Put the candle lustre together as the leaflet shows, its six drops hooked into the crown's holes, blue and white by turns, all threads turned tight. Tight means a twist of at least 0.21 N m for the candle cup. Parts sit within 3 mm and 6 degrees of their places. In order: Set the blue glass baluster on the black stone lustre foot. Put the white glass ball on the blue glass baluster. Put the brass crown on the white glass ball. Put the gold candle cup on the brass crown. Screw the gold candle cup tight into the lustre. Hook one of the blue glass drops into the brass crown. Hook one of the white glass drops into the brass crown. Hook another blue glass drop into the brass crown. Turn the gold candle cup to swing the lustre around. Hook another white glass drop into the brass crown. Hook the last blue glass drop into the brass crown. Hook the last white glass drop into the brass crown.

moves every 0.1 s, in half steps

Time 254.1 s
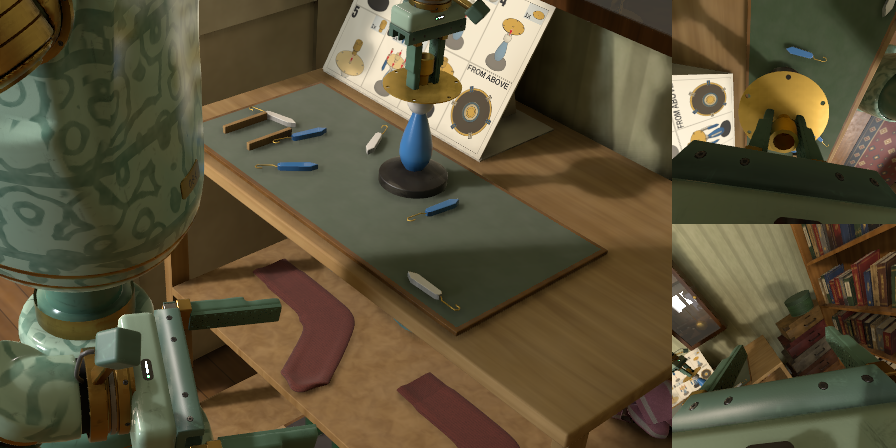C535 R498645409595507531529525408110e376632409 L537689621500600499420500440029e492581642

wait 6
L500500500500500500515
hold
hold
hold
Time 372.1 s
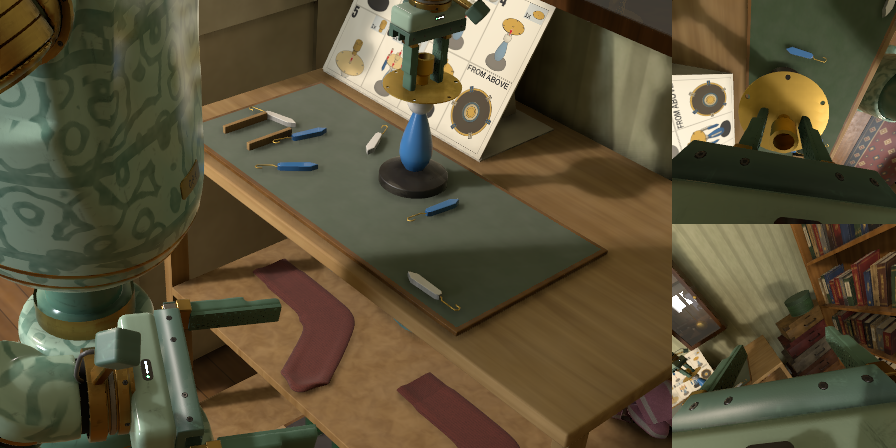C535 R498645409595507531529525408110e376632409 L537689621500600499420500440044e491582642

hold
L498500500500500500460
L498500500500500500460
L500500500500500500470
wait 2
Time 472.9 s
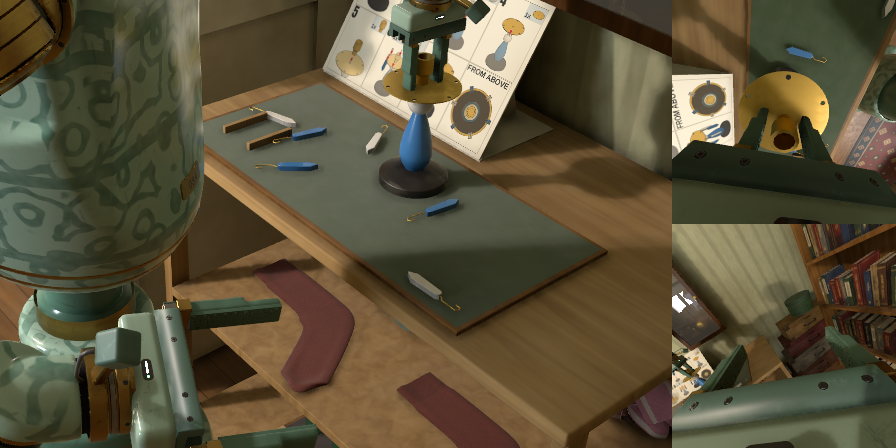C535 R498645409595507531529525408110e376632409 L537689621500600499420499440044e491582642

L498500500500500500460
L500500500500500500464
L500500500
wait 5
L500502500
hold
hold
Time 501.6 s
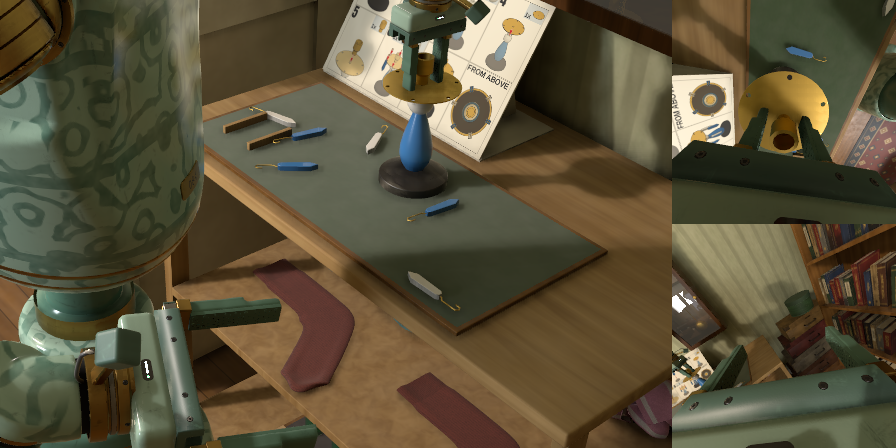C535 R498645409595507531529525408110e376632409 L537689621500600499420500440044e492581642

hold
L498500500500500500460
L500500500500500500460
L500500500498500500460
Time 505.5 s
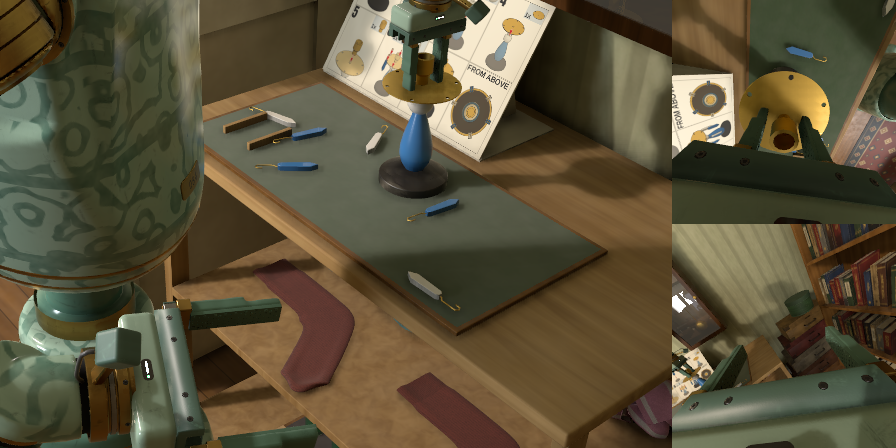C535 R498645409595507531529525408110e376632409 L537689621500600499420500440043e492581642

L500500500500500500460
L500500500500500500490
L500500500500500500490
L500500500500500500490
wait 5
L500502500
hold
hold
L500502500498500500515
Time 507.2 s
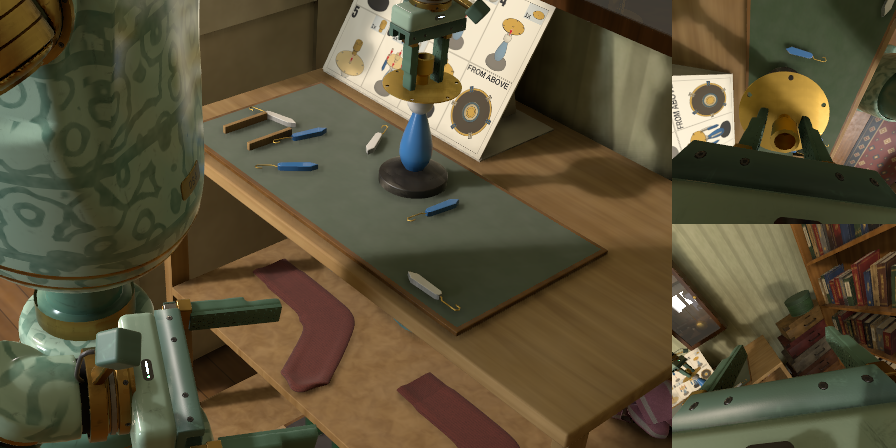C535 R498645409595507531529525408110e376633409 L537689622500600499420499440044e491582642

hold
hold
L500500500500500500460
L500500500500500500460
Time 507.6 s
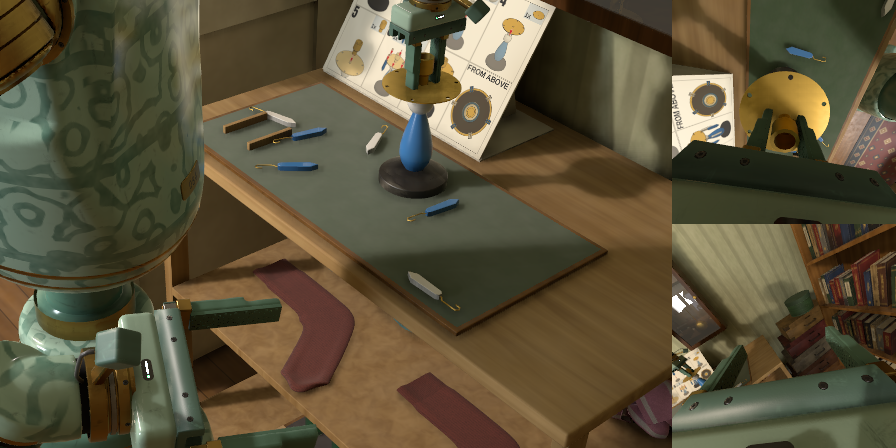C535 R498645409595507531529525408110e376632409 L537689621500600499420499440029e491582642

L500500500500500500468
L500500500
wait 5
L500502500
hold
hold
L500502500500500500515
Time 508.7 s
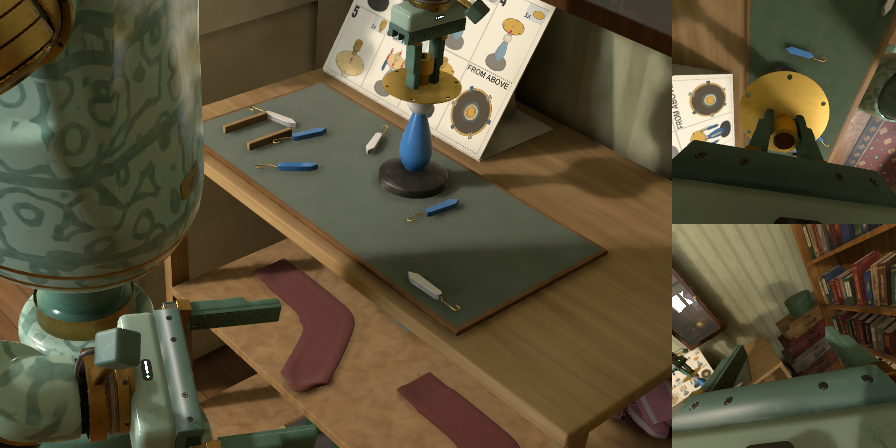C535 R498645409595507531529525408110e376632409 L537689621500600499420499440030e491582642

hold
hold
L500500500
L500500500500500500460
L500500500500500500460
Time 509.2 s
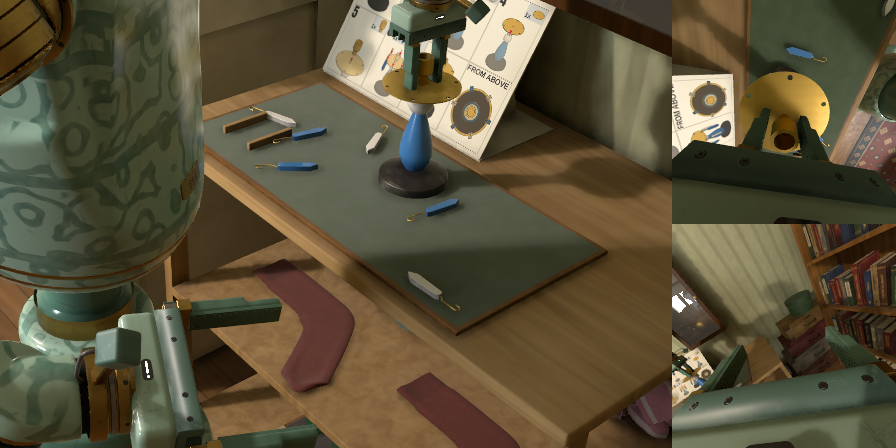C535 R498645409595507531529525408110e376633409 L537689621500600499420500440029e491581642

L498500500500500500461
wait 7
L500502500
hold
hold
L500502500500500500515
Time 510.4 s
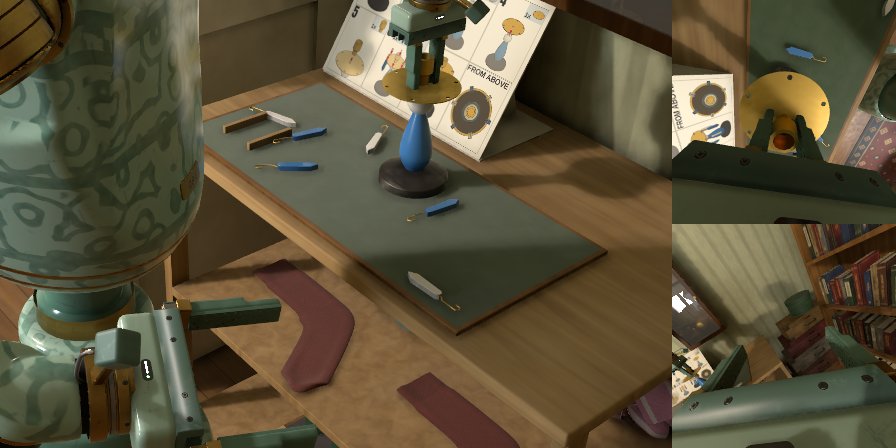C535 R498645409595507531529525408110e376632409 L537689621500600499420500440029e492581642

hold
L500500500
hold
hold
L498500500500500500460
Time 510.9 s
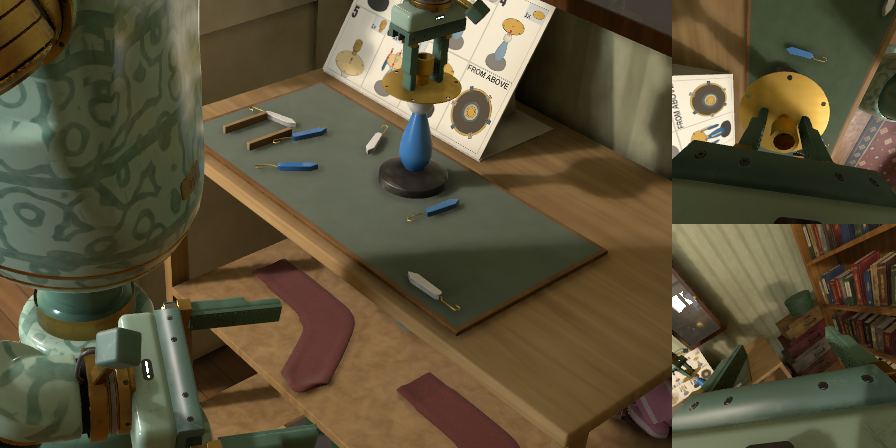C535 R498645409595507531529525408110e376632409 L537689621500600499420500440044e492581642

L498500500500500500460
L500500500500500500461
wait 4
L500502500
hold
hold
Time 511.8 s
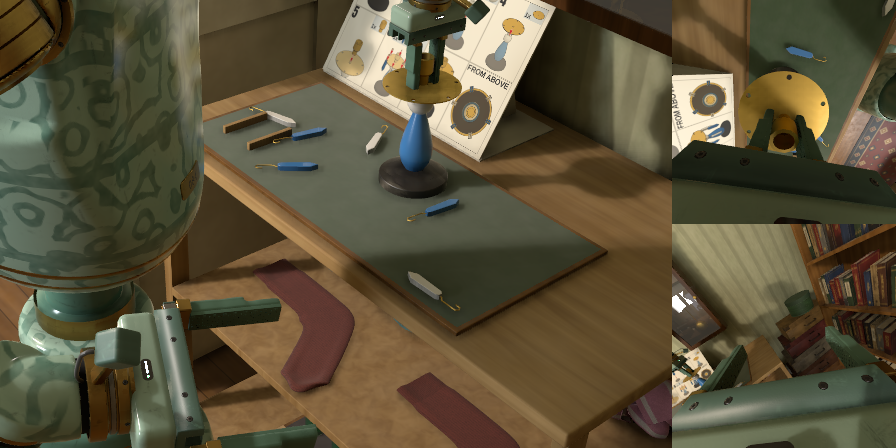C535 R498645409595507531529525408110e376632409 L537689621500600499420500440029e492581642

L500502500500500500515
hold
L500500500
hold
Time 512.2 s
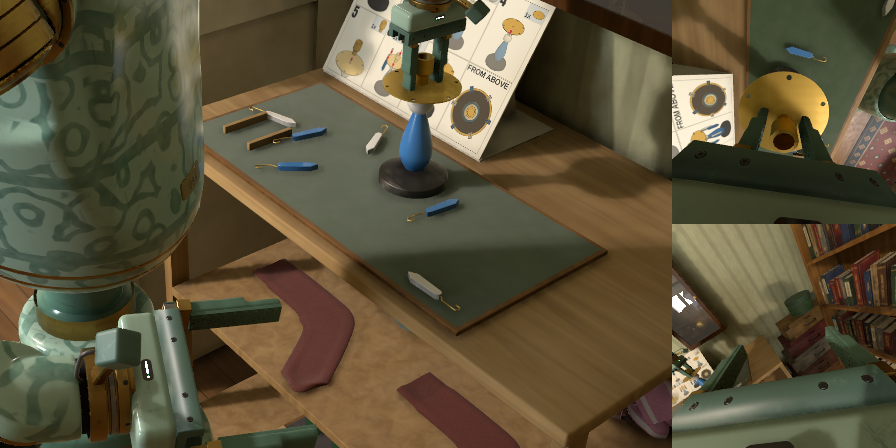C535 R498645409595507531529525408110e376633409 L537689621500600499420500440044e492581642

L500500500500500500460
L500500500500500500460
L500500500500500500467
hold
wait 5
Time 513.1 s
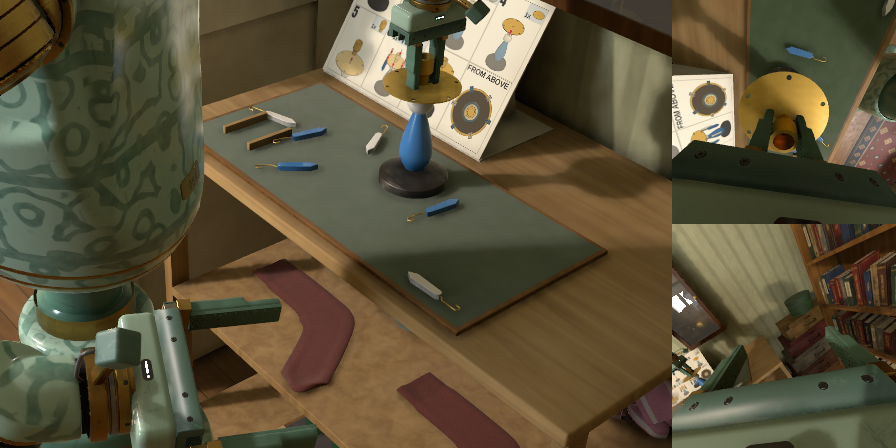C535 R498645409595507531529525408110e376632409 L537689621500600499420500440029e492581642

L498502502500500500515
hold
L500500500
L500500500
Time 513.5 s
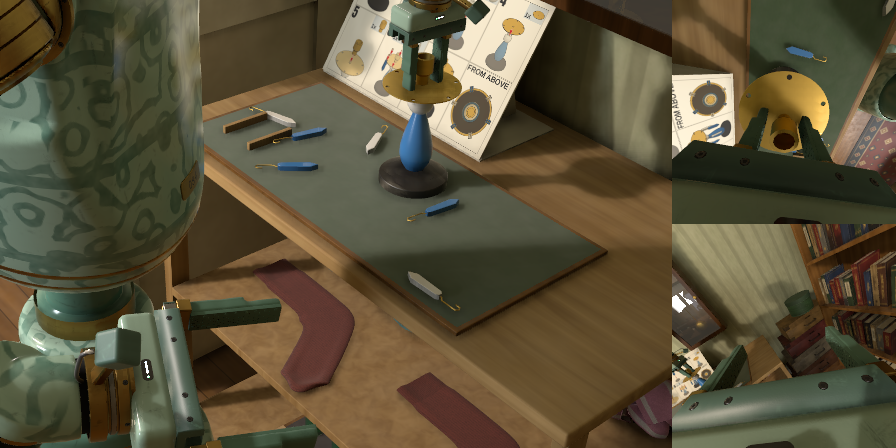C535 R498645409595507531529525408110e376632409 L537689621500600499420500440044e492581642

L500500500500500500460
L500500500500500500460
L500500500500500500471
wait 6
L500502500
hold
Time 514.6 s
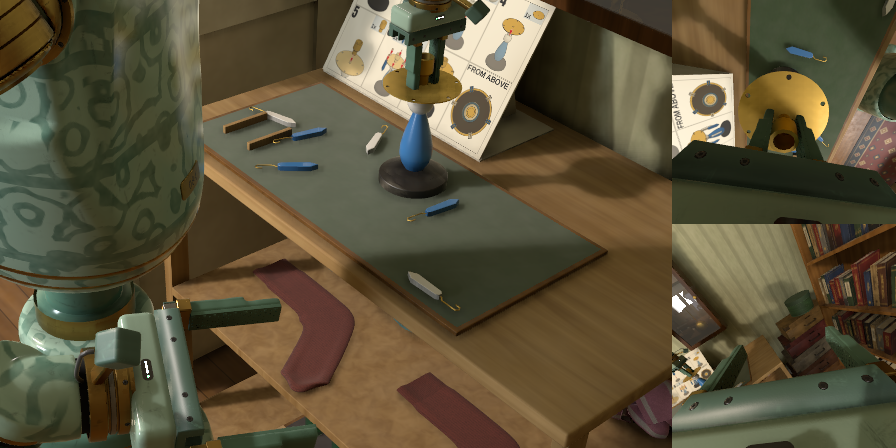C535 R498645409595507531529525408110e376632409 L537689621500600499420500440029e492581642

hold
L500502500500500500515
hold
hold
L498500500
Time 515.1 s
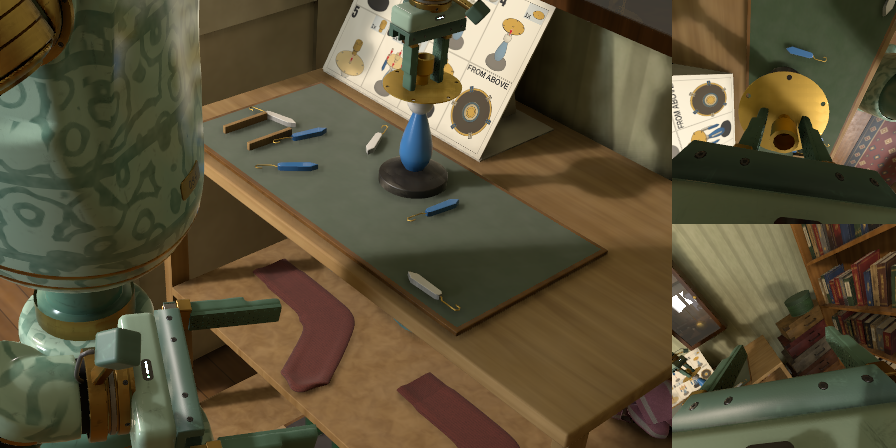C535 R498645409595507531529525408110e376632409 L537689621500600499420500440044e492581642

L498500500498500500460
L500500500498500500460
L500500500500500500464
hold
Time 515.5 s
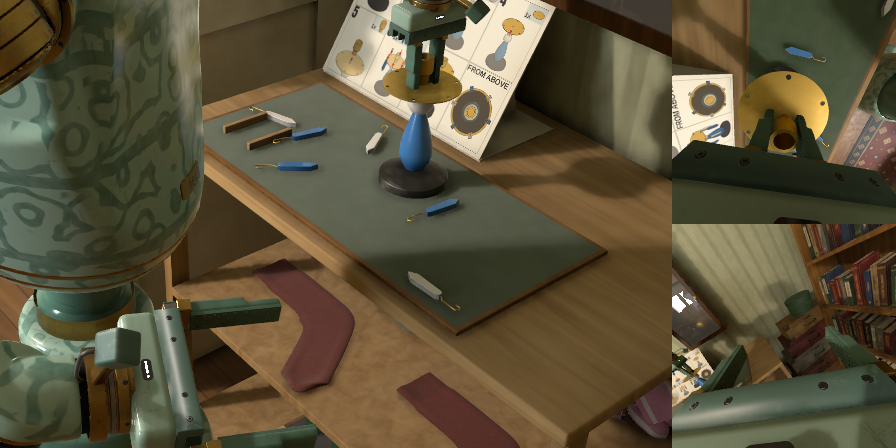C535 R498645409595507531529525408110e376632409 L537689621500600499420499440029e492581642

hold
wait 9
L500502500500500500515
L500500500
hold
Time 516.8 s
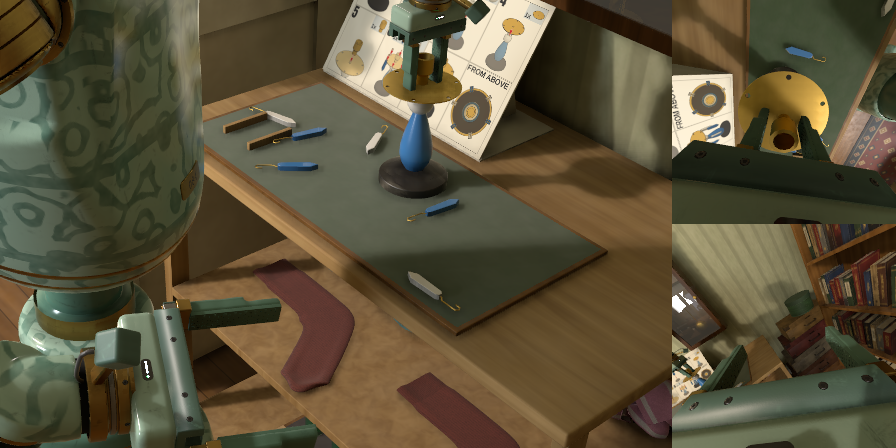C535 R498645409595507531529525408110e376632409 L537689621500600499420499440044e492581642

hold
L500500500500500498460
L500500500500500498460
L498500500500500500461
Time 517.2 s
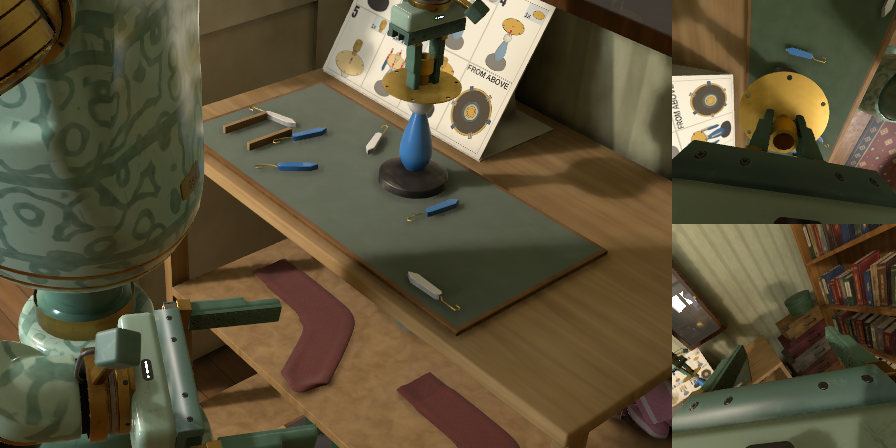C535 R498645409595507531529525408110e376632409 L537689621501600499420500440029e491581642

hold
hold
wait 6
L498502502500500500515
hold
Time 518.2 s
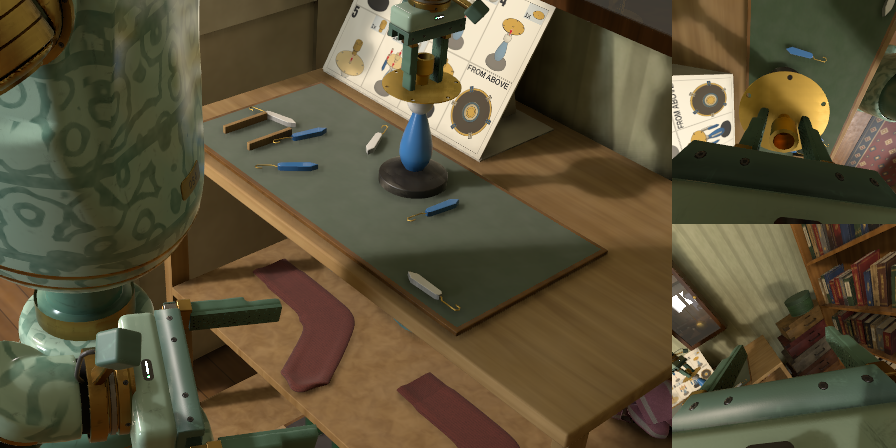C535 R498645409595507531529525408110e376632409 L537689622501600499420500440044e491581642

L500500500
hold
L500500500500500500460
L500500500500500500460
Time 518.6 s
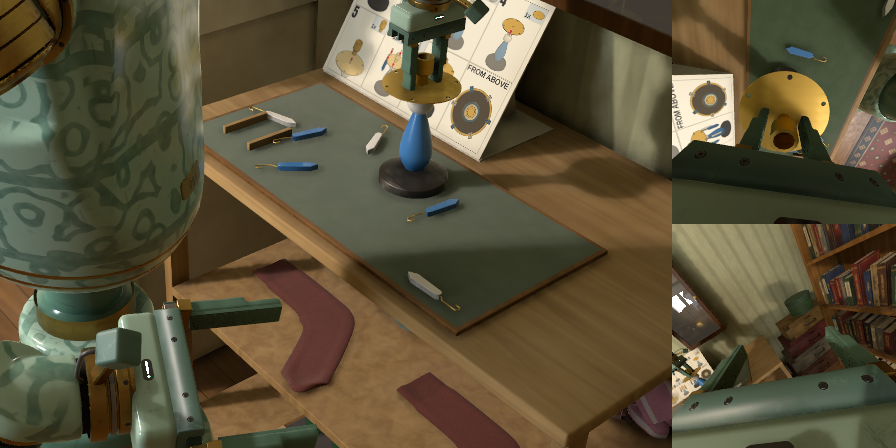C535 R498645409595507531529525408110e376632409 L537689622501600499420500440030e491581642

L500500500500500500460
L500500500500500500490
L500500500500500500490
L500500500500500500490
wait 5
L500502500
hold
hold
L500502500500500500515
hold
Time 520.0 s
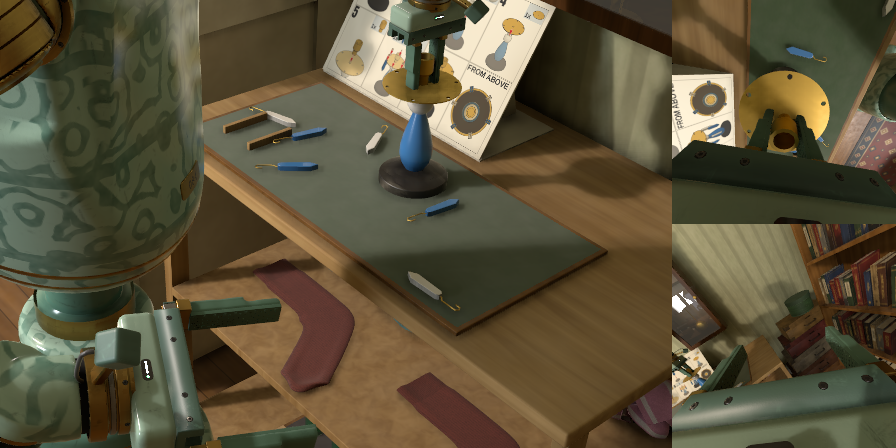C535 R498645409595507531529525408110e376632409 L537689621501600499420500440043e491581642

L500500500
hold
L500500500500500500460
L500500500500500500460
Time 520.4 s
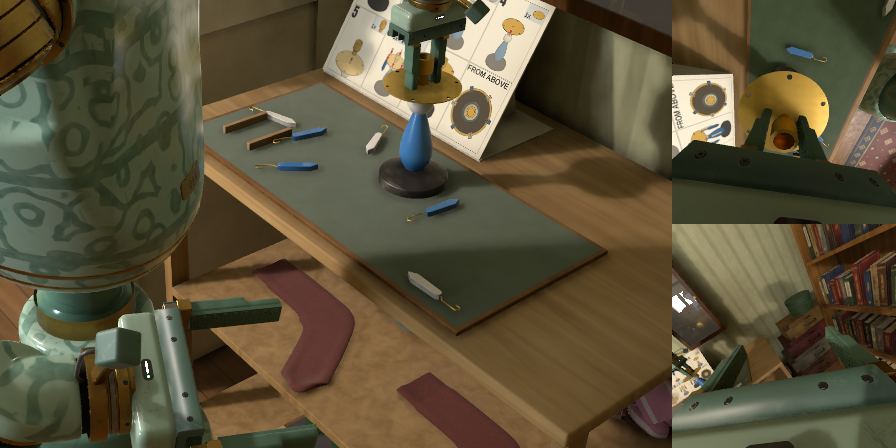C535 R498645409595507531529525408110e376632409 L537689621500600499420500440029e492581642

L500500500500500500465
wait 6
L500502500
hold
hold
L500502500500500500515
hold
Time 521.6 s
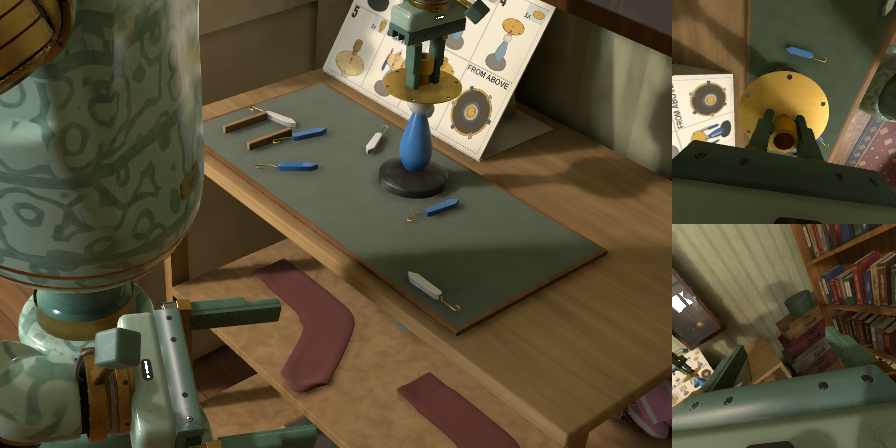C535 R498645409595507531529525408110e376632409 L537689621500600499420500440042e492581642

hold
L498500500
L498500500500500500460
L500500500500500500460
L500500500500500500460
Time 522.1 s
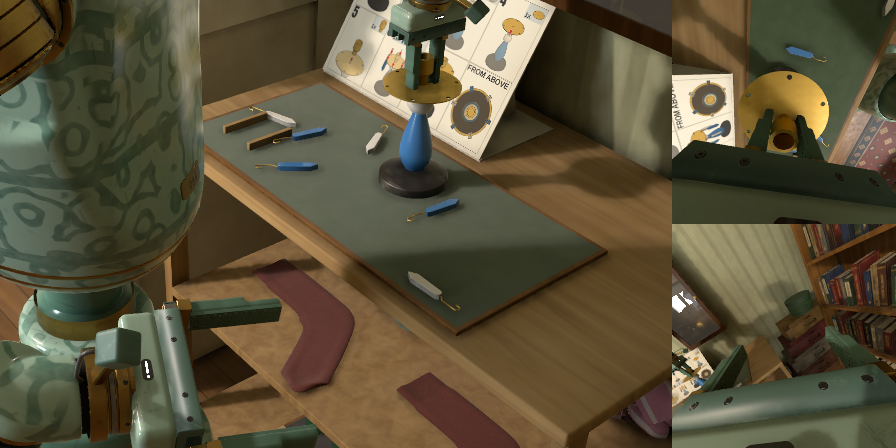C535 R498645409595507531529525408110e376632409 L537689621500600499420500440029e492581642

L500500500500500500490
L500500500500500500490
L500500500500500500490
hold
hold
L500502500
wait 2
L500502500500500500515
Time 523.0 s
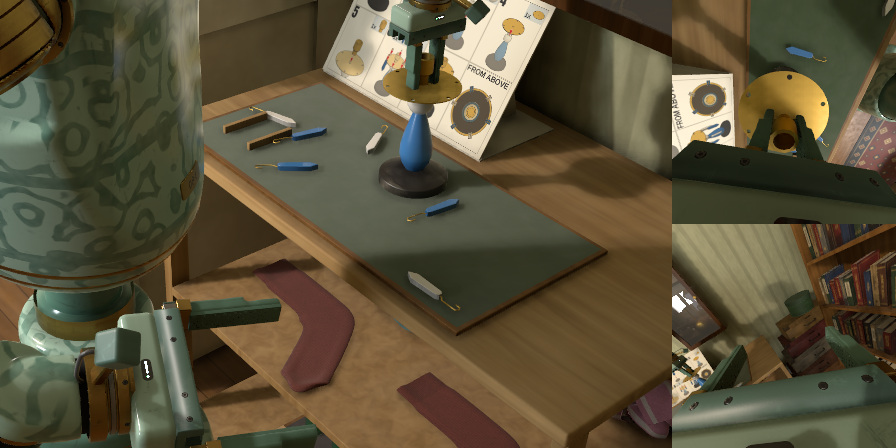C535 R498645409595507531529525408110e376632409 L537689621500600499420500440030e492581642

hold
hold
hold
L498500500500500500460
L498500500500500500460
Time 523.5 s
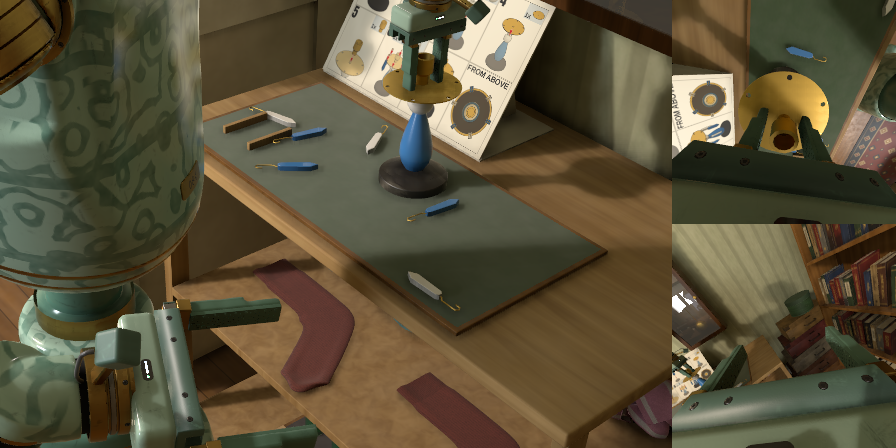C535 R498645409595507531529525408110e376632409 L537689621500600499420500440042e492581642

L500500500500500500460
L500500500500500500490
L500500500500500500490
L500500500500500500490
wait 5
L500502500
hold
hold
L500502500500500500515
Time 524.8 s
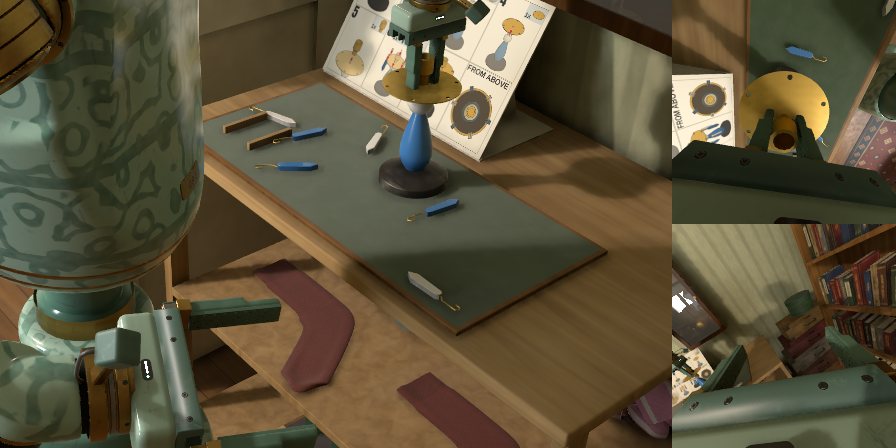C535 R498645409595507531529525408110e376632409 L537689621500600499420500440029e492581642

hold
hold
L498500500
L498500500498500500460
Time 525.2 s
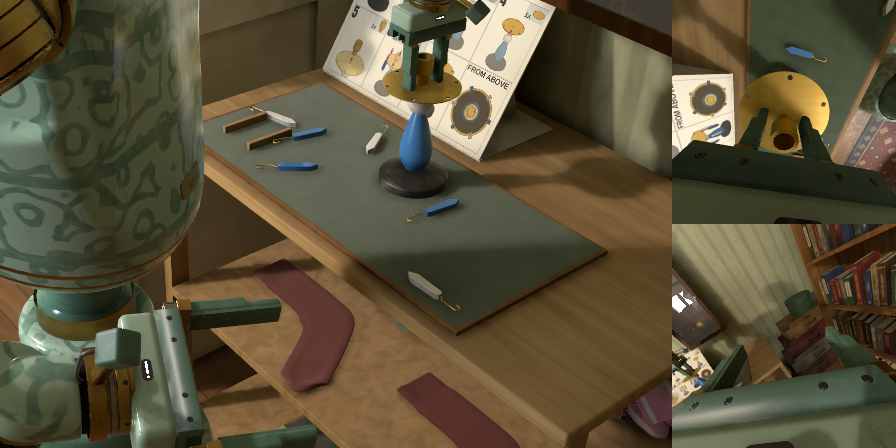C535 R498645409595507531529525408110e376633409 L537689621500600499420500440044e492581642

L500500500498500500460
L500500500500500498468
hold
L500500500500500500500
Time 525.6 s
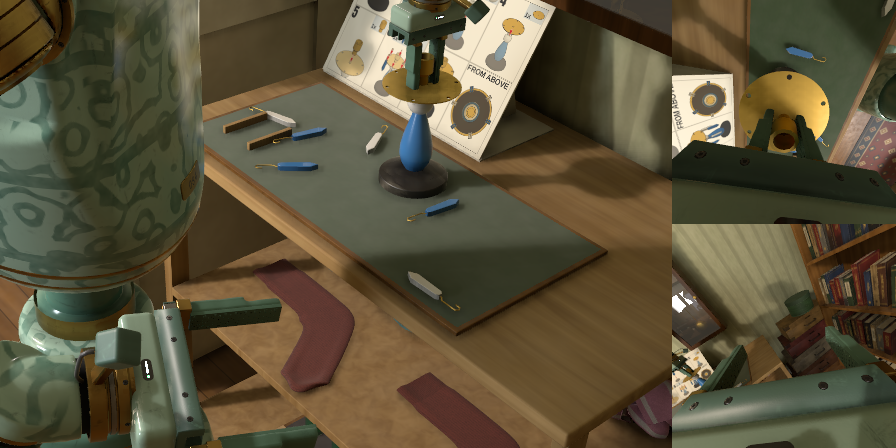C535 R498645409595507531529525408110e376632409 L537689621500600499420500440029e492581642

hold
hold
hold
L500502500
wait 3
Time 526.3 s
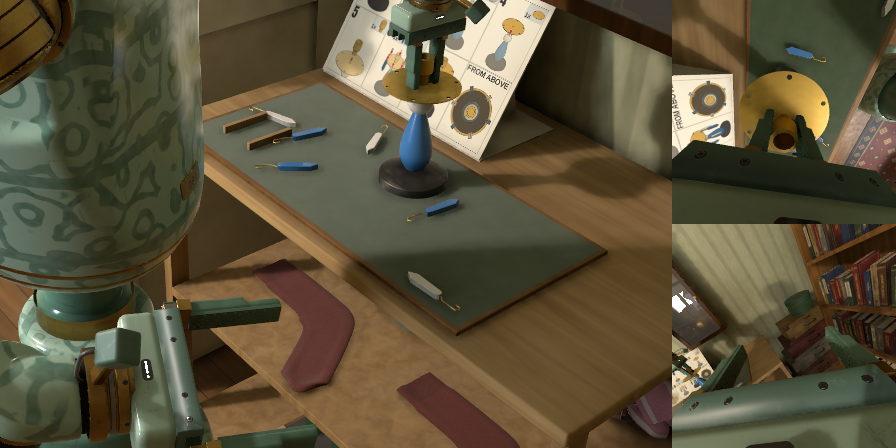C535 R498645409595507531529525408110e376632409 L537689621500600499420499440029e492581642

L500502500500500500515
hold
L498500502
hold
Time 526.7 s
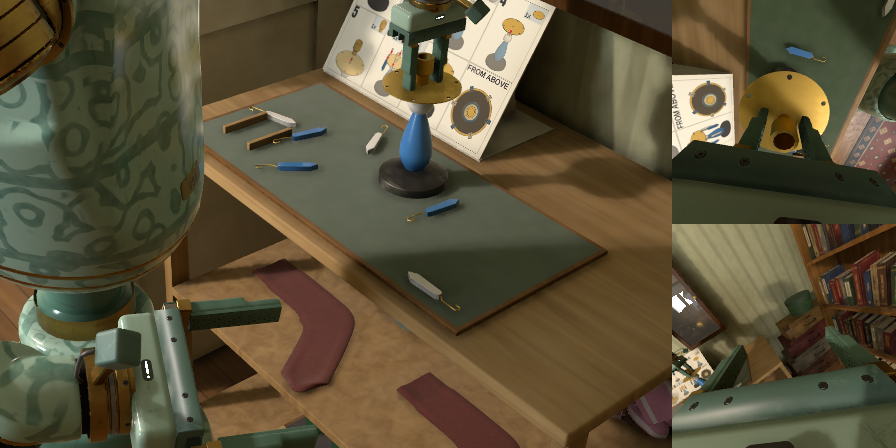C535 R498645409595507531529525408110e376633409 L537689622500600499420500440044e492581642

L500500500500500500460
L500500500500500500460
L500500500500500500464
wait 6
L500502500
hold
hold
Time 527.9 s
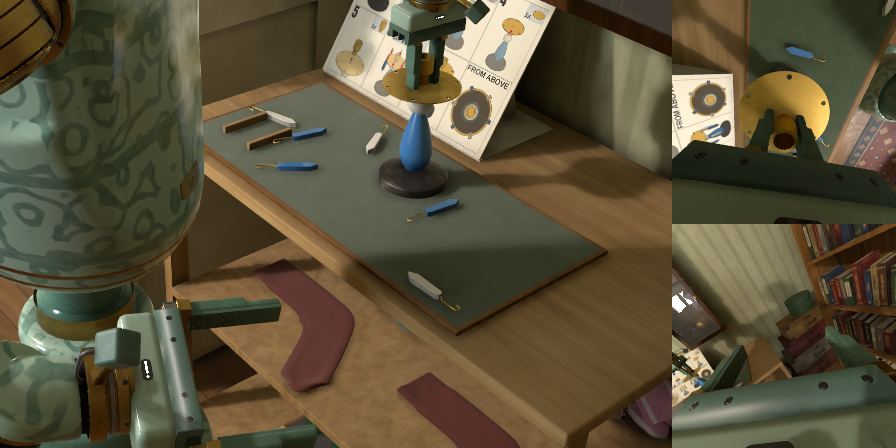C535 R498645409595507531529525408110e376632409 L537689621500600499420500440029e492581642

L500502500500500500515
hold
L498500500
hold
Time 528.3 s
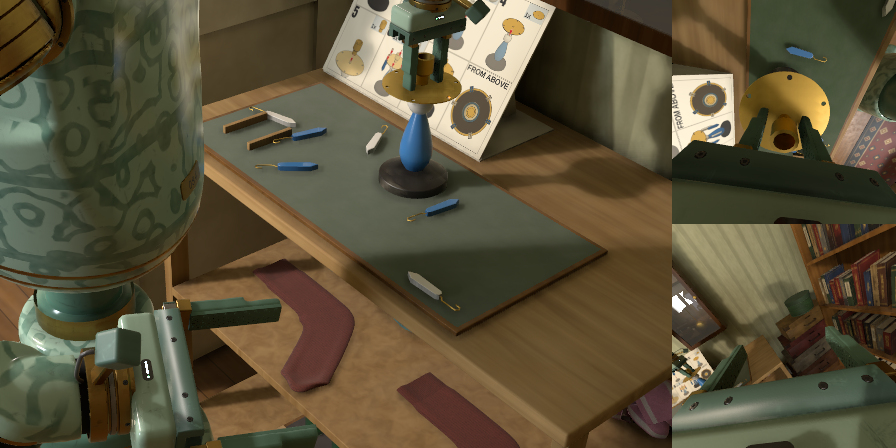C535 R498645409595507531529525408110e376633409 L537689621500600499420500440044e492581642

hold
L500500500
L500500500500500500460e495504505
L500500500500500500460
L500500500500500500464
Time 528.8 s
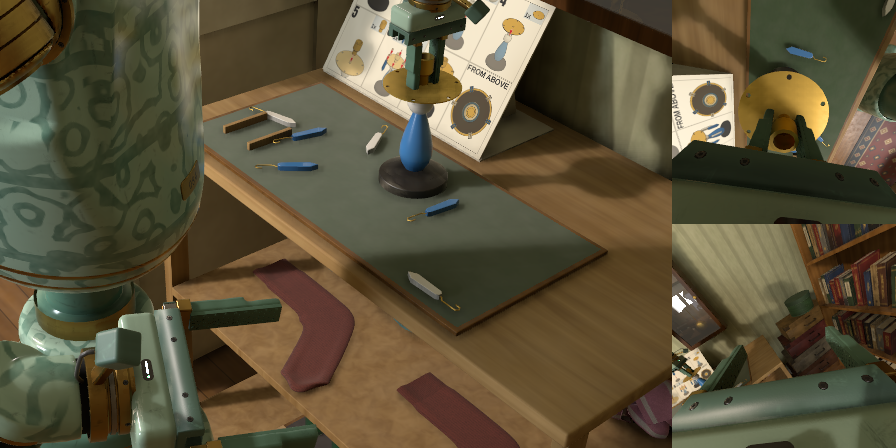C535 R498645409595507531529525408110e376632409 L537689621500600499420500440029e491582642

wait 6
L500502500
hold
hold
L500502500500500500515
hold
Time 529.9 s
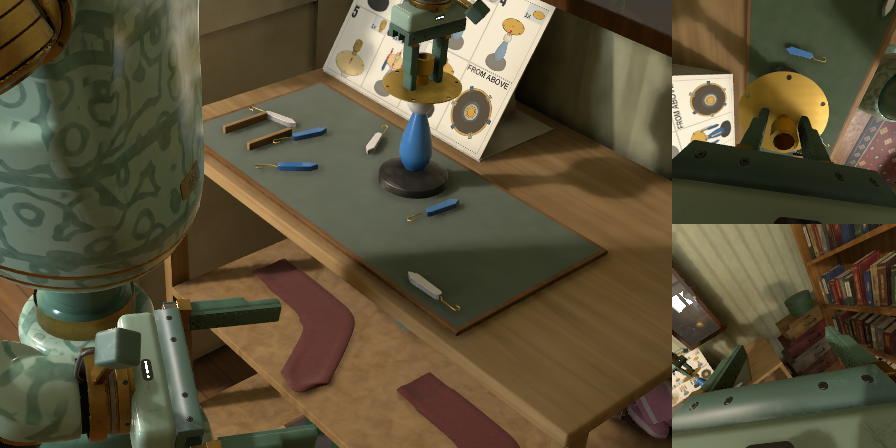C535 R498645409595507531529525408110e376632409 L537689621500600499420500440044e491582642

L498500502
hold
L500500500500500500460
L500500500500500500460
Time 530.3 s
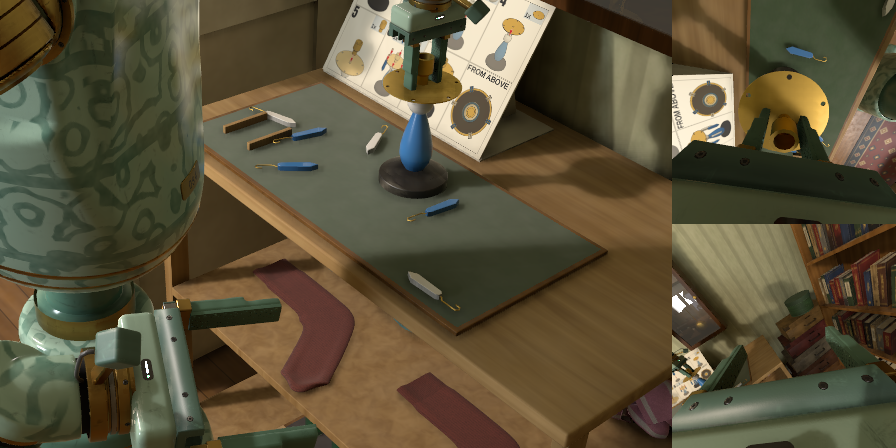C535 R498645409595507531529525408110e376632409 L537689621500600499420500440029e491582642

L500500500500500500461
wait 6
L500502500
hold
hold
L500502500500500500515
hold
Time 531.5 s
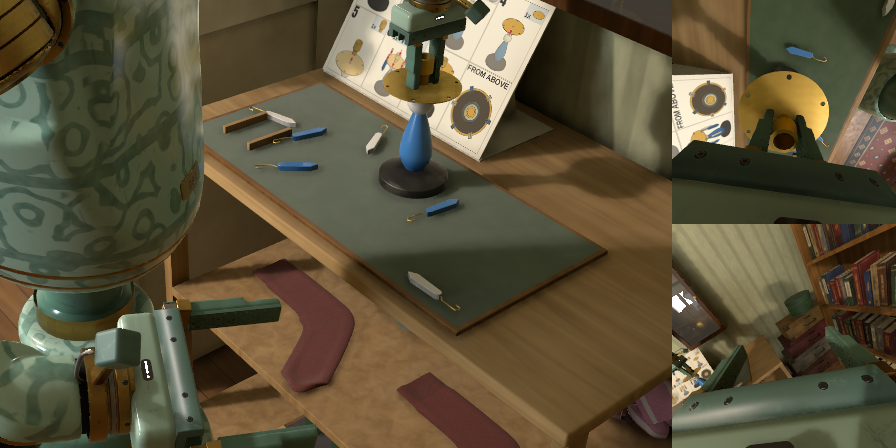C535 R498645409595507531529525408110e376632409 L537689621500600499420500440042e491582642

L500500500
hold
hold
L498500500500500500460
L498500500500500500460
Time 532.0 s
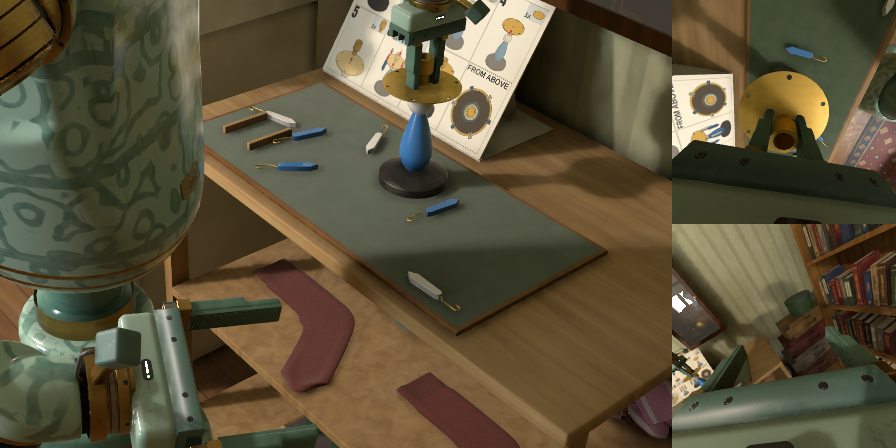C535 R498645409595507531529525408110e376632409 L537689621500600499420500440029e491582642

L500500500500500500471
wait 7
L500502500
hold
hold
L500502500500500500515
hold
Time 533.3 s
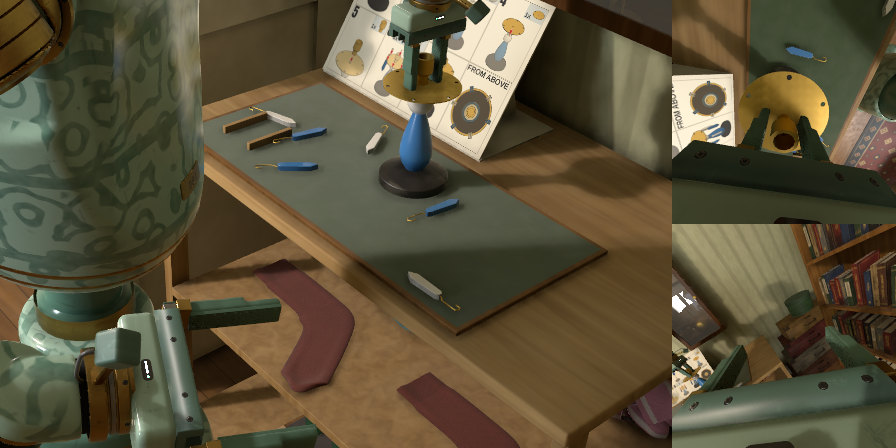C535 R498645409595507531529525408110e376632409 L537689621500600499420500440044e491582642

L498500500
hold
hold
hold
L500500502500500500460
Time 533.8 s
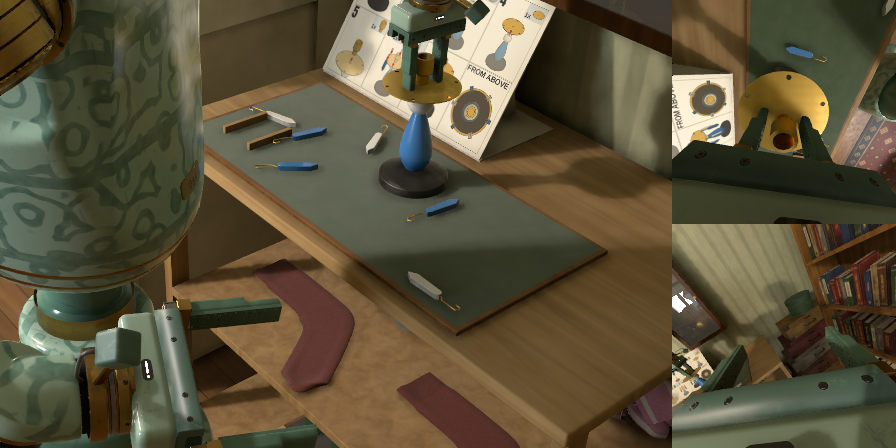C535 R498645409595507531529525408110e376632409 L537689621500600499420500440044e491582642

L500500502500500500460
L500500500500500500468
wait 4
L500502500
hold
hold
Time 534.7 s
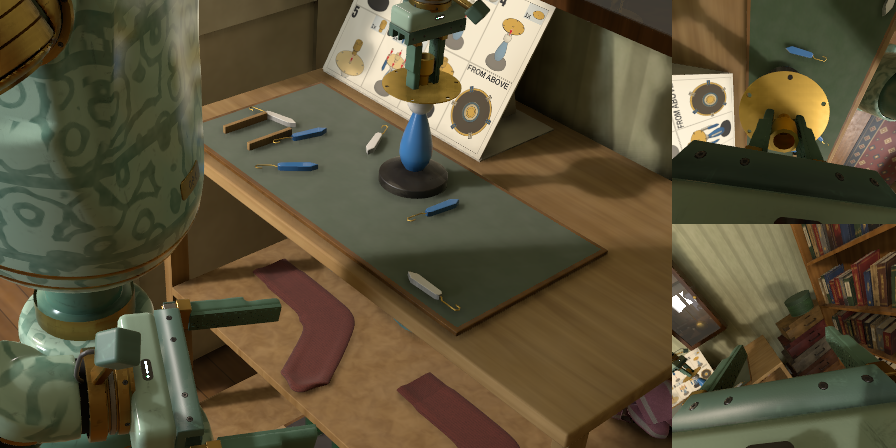C535 R498645409595507531529525408110e376632409 L537689621500600499420500440029e491582642

L500502500500500498515
L500500500
hold
hold
hold
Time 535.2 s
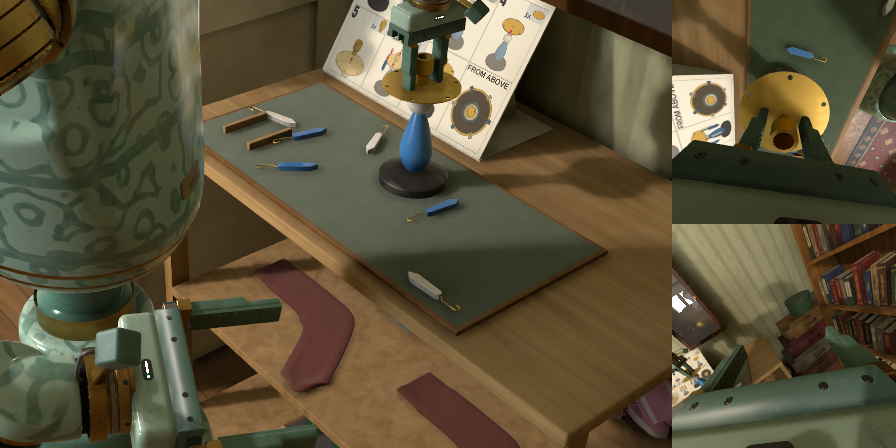C535 R498645409595507531529525408110e376632409 L537689621501600499420500440044e491582642

L500500500500500500460
L500500500500500500460
L500500500500500500461
hold
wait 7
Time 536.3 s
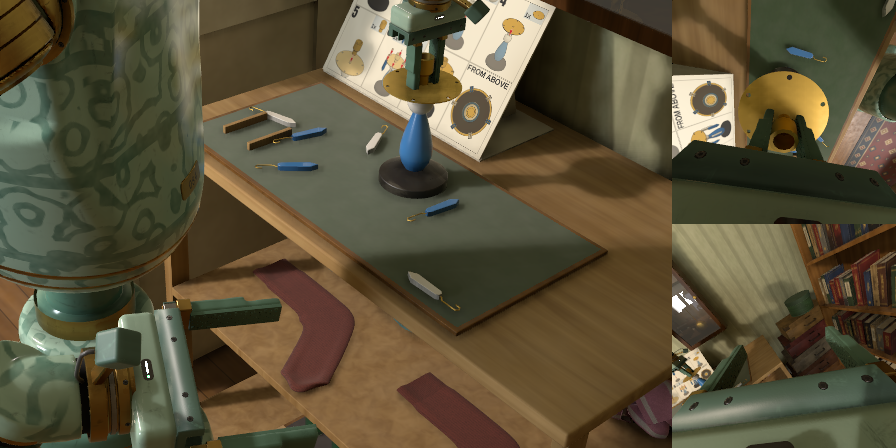C535 R498645409595507531529525408110e376632409 L537689621501600499420500440029e491582642

L500502500500500500515
L500500500
hold
hold
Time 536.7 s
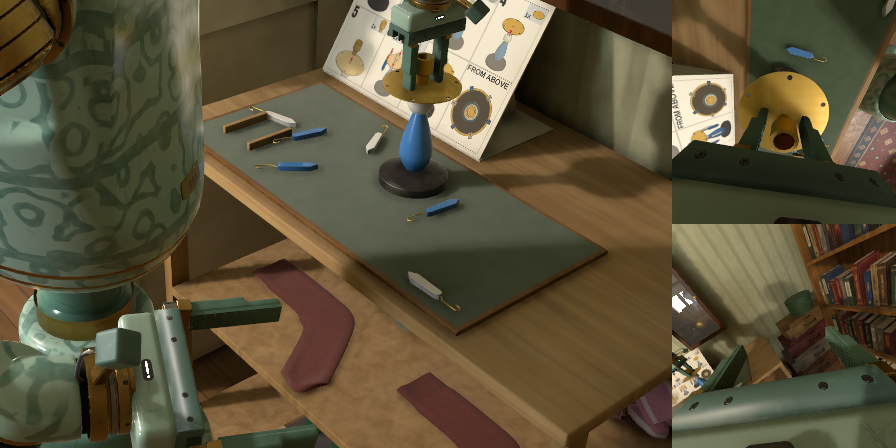C535 R498645409595507531529525408110e376632409 L537689621500600499420500440044e491582642

L498500500500500500460
L498500500500500500460
L500500500500500500471
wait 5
L498502500
hold
hold
L500502500500500500515
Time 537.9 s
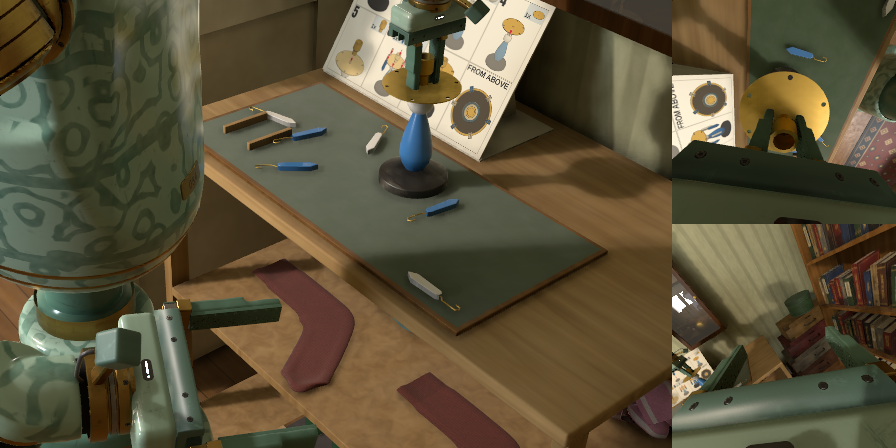C535 R498645409595507531529525408110e376632409 L537689621501600499420500440029e491582642

L500500500
hold
hold
L498500500500500500460
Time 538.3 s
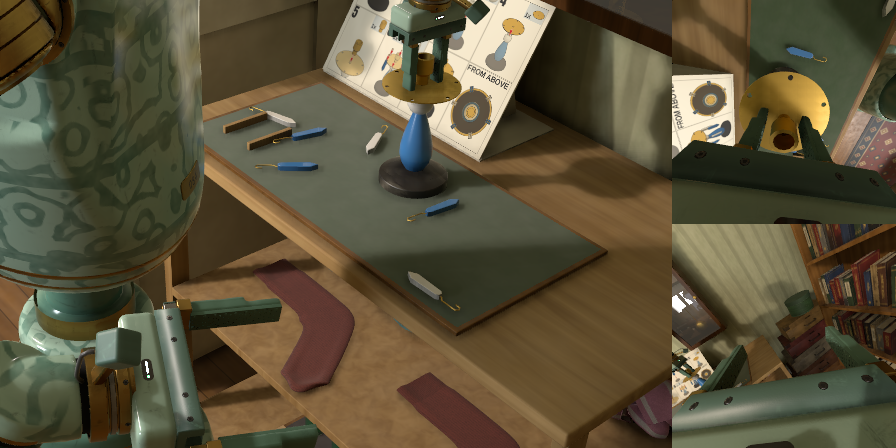C535 R498645409595507531529525408110e376632409 L537689621500600499420500440044e491582642

L498500500500500500460
L500500500500500500464
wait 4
L500502500
hold
hold
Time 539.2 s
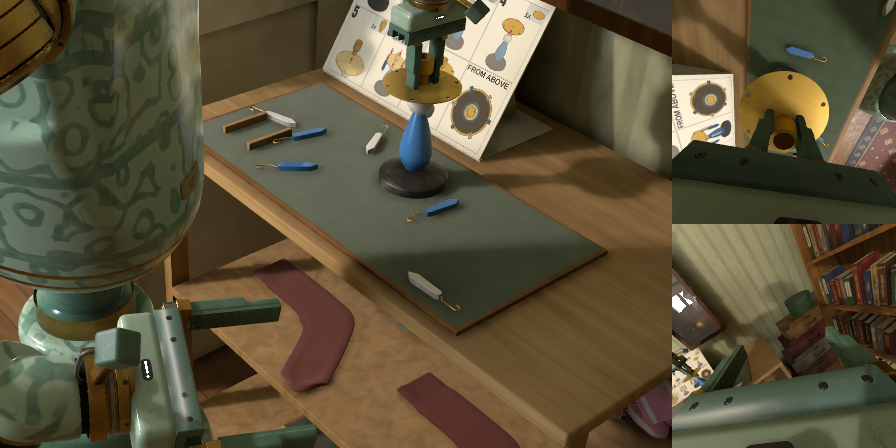C535 R498645409595507531529525408110e376632409 L537689621500600499420500440029e491582642

L500502500500500500515
hold
L498500500
hold
L500500502500500500460
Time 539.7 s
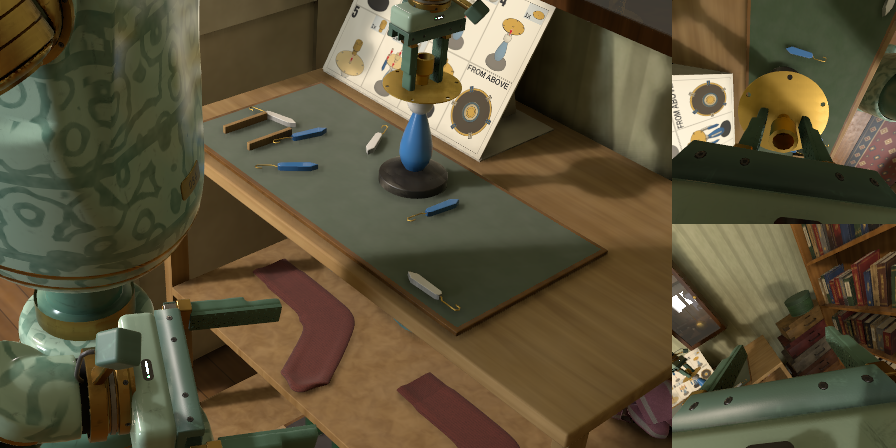C535 R498645409595507531529525408110e376632409 L537689621500600499420500440044e491582642

L500500502500500500460
L500500500500500500460
L500500500500500500490
L500500500498500500490
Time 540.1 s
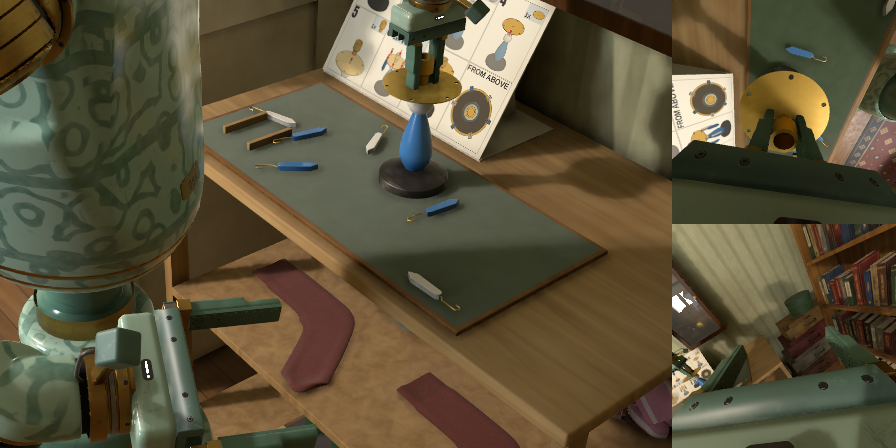C535 R498645409595507531529525408110e376632409 L537689621500600499420500440029e491582642

L500500500500500500490
L500500500500500500500
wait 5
L500502500
hold
hold
L500502500500500500515
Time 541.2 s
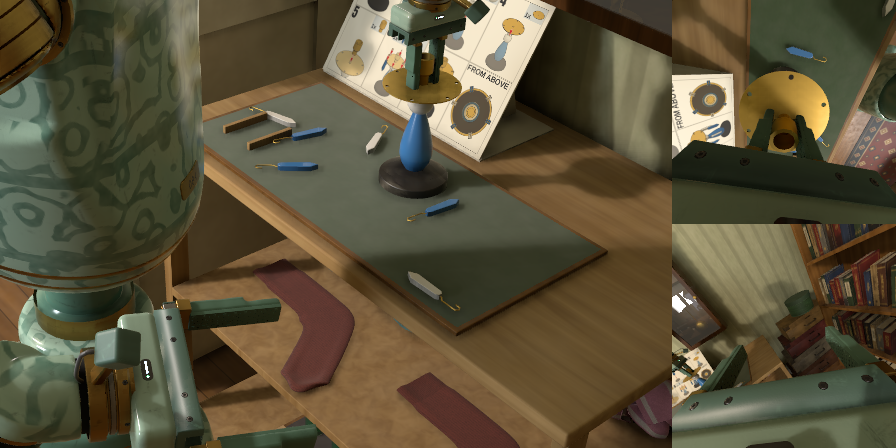C535 R498645409595507531529525408110e376632409 L537689621500600499420500440029e491582642

hold
hold
L498500500
L498500500500500500460
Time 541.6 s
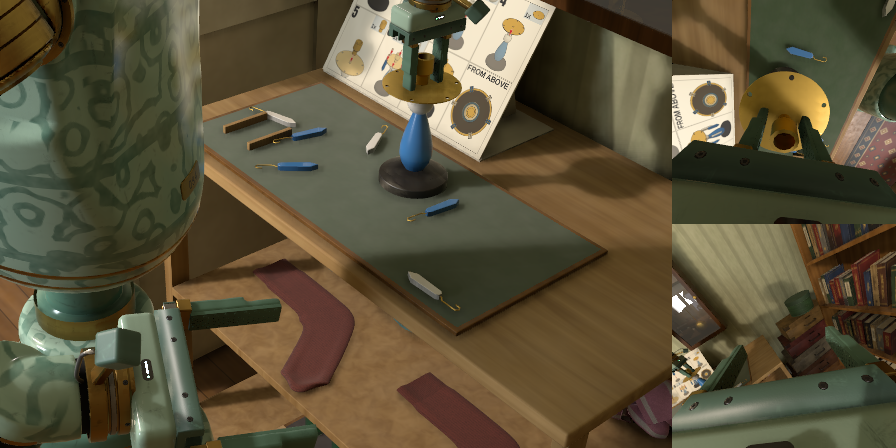C535 R498645409595507531529525408110e376632409 L537689621500600499420500440044e491582642

L500500500500500500460
L500500500500500500471
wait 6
L500502500
hold
hold
L500502500500500500515
